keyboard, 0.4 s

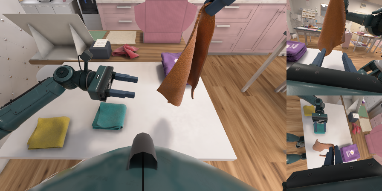R 133 65 286, -49 79 37, 0 -43 90, 5. L -34 281 283, 99 9 -11, -12 8 -99, 53. Base. Head 0 49. Camera 1287, 0 75 66, 100 0 0

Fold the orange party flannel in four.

L> d42 r13 s8 k5 e8 l9
